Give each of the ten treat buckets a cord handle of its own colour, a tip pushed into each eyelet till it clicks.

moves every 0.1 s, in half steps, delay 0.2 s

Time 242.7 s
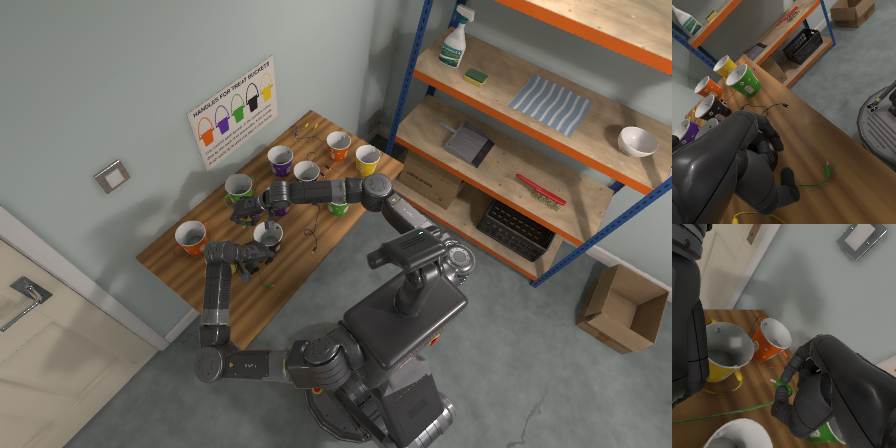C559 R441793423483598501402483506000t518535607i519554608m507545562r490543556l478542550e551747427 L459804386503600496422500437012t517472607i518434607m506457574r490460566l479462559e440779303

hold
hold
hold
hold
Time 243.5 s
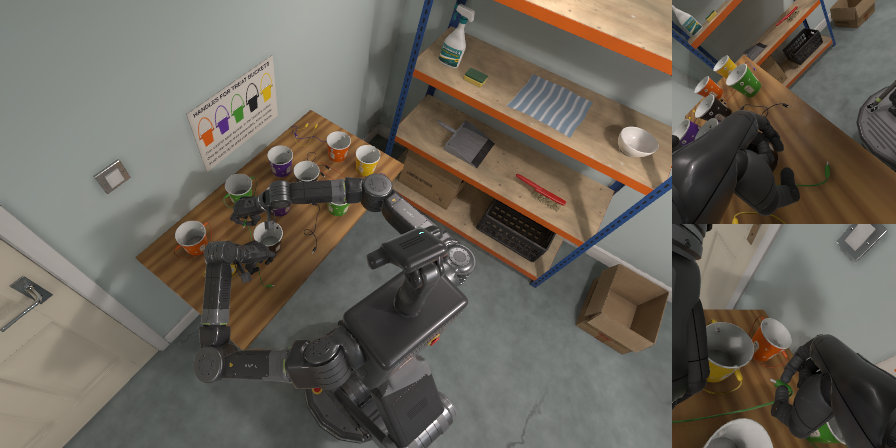C559 R441793423483598501402483506000t518535607i519554608m507545562r490543556l478542550e551747427 L459804386503600496422500437012t517472607i518434607m506457574r490460566l479462559e440779303

hold
hold
hold
L504500498500492500500
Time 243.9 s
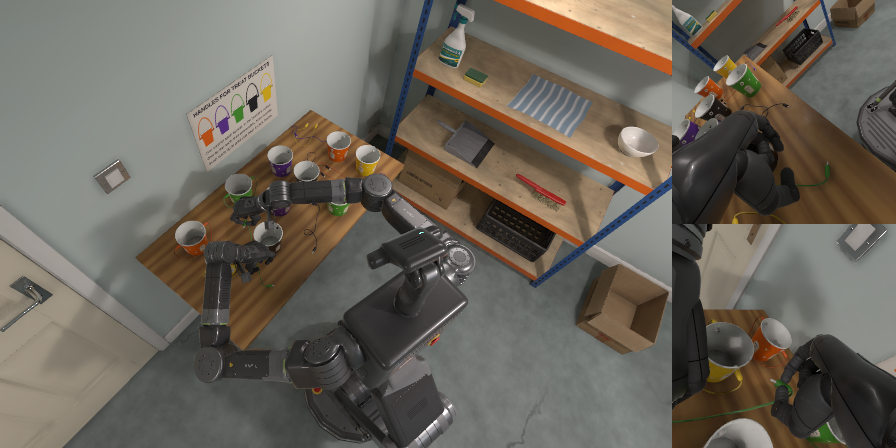C559 R441793423483598501402483506000t518535607i519554608m507545562r490543556l478542550e551747427 L459804386503600496422500437012t517472607i518434607m506457574r490460566l479462559e440779303

L504502496500484500500
L504504496500474500500
L506504496502466500500
L508506494502460500500
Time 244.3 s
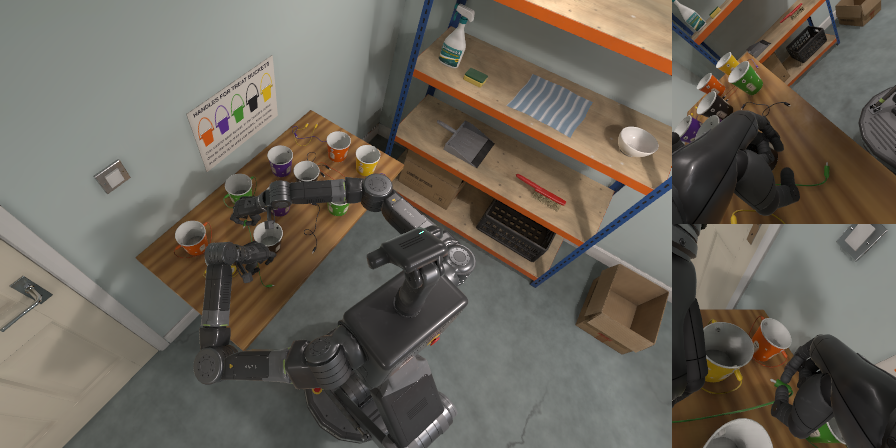C559 R441793423483598501402483506000t518535607i519554608m507545562r490543556l478542550e551747427 L459804386503600496426500433012t517472607i518434607m506457574r490460566l479462559e440779301

L508506494500460500500
L506508494500460500500
Rt500513494 L506508496500462500500
L508508496500462500500
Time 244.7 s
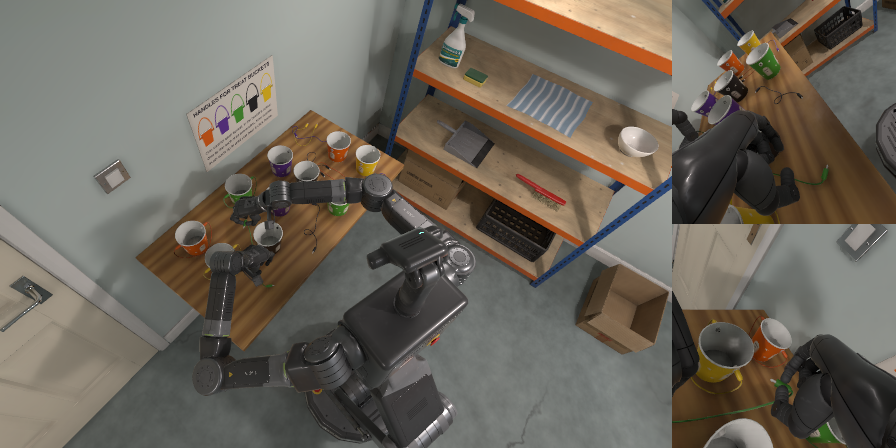C559 R441793423483598501402483506000t518535607i519554608m507545562r490543556l478542550e551747427 L460806385504600497444500417012t517472607i518434607m506457574r490460566l479462559e440780295

L508508496500460500500
L508508494500460500500
L508506494500460502500
L508506494500460502500
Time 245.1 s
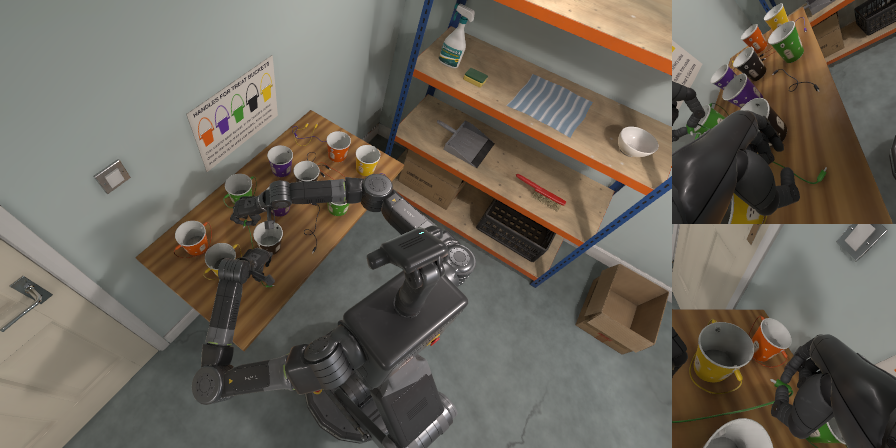C559 R441793423483598501402483506000t518535607i519554608m507545562r490543556l478542550e551747427 L461808385505600498469500405012t517472607i518434607m506457574r490460566l479462559e441781289

L506508496500462500500
L506512496500462500500
L506518496500466500500e504510492
Re500494500 L506538496500474500500
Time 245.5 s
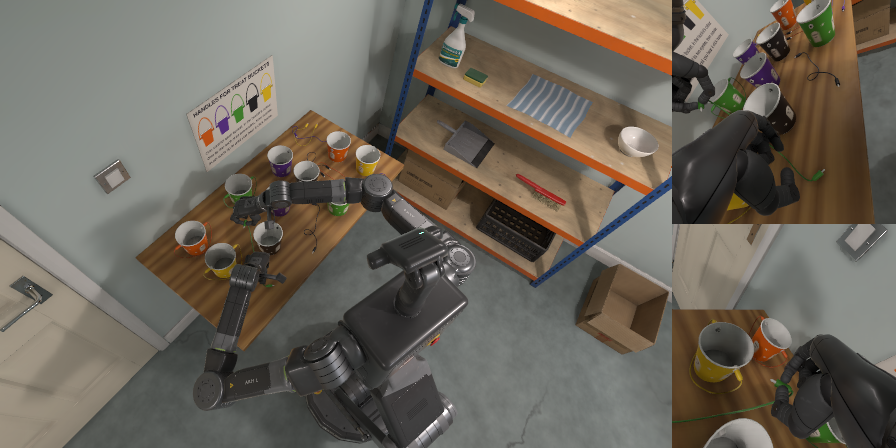C559 R441793423483598501402483506000t518535607i519554608m507545562r490543556l478542550e551747427 L462810384505600500495500400012t517472607i518434607m506457574r490460566l479462559e442782286

L504562496500486500500
L504580498
L504588500
L504582500500500502500
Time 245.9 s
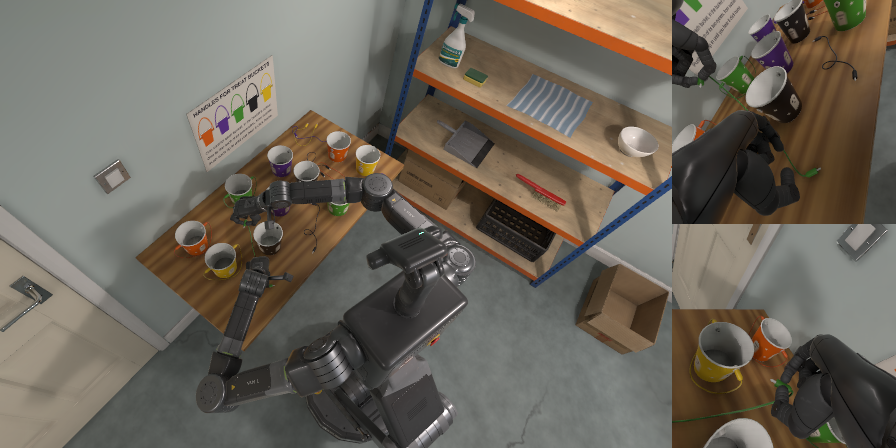C559 R441793423483598501402483506000t518535607i519554608m507545562r490543556l478542550e551746427 L462820383506600501514500401012t517472607i518434607m506457574r490460566l479462559e445786283

L502570500
L502548500
L502530500
L504516500
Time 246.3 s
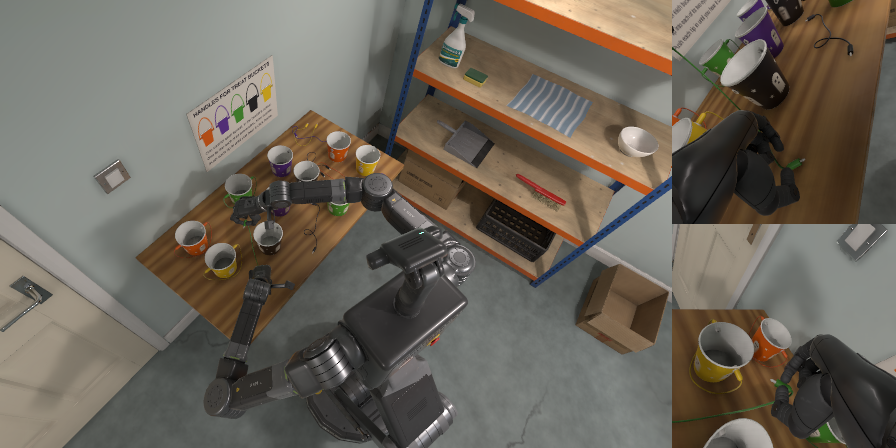C559 R441793423483598501402483506000t518535607i519554608m507545562r490543556l478542550e551746427 L462834383505600501514500401012t517472607i518434607m506457574r490460566l479462559e448791282

L504512498
hold
L502500500
hold
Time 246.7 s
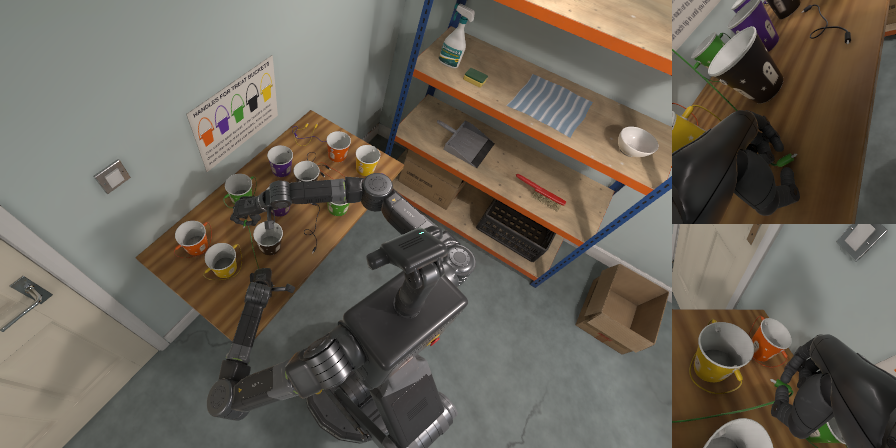C559 R441793423483598501402483506000t518535607i519554608m507545562r490543556l478542550e551746427 L462839383505600501514500401012t517472607i518434607m506457574r490460566l479462559e449792281

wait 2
Lt500495499i500504500
hold
Li500505500
Li500505500
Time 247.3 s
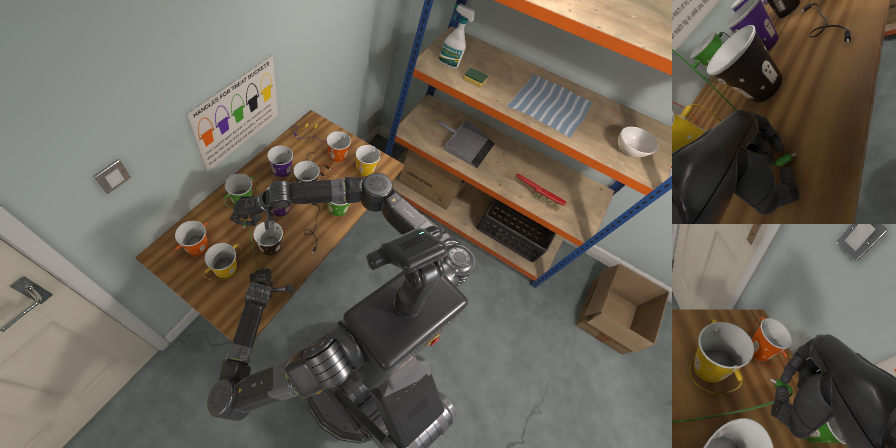C559 R441793423483598501402483506000t518535607i519554608m507545562r490543556l478542550e551746427 L462839383505600501514500401009t517470607i518436607m506457574r490460566l479462559e449792281

Lt500499500
Lt500498500i500505500
Lt500497500i500505500
Lt500497500i500505500
